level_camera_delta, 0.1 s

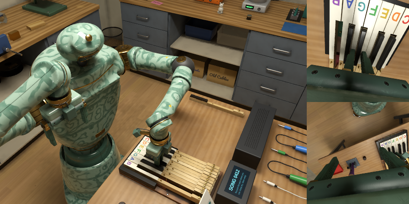R -265 602 552, 0 100 0, 64 0 77, 110. L 16 841 612, 0 100 0, 50 0 87, 17. Base. Camera 1707, 0 66 75, 100 1 0

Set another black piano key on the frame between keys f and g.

R500500500 L500500500500500500507 B500500500
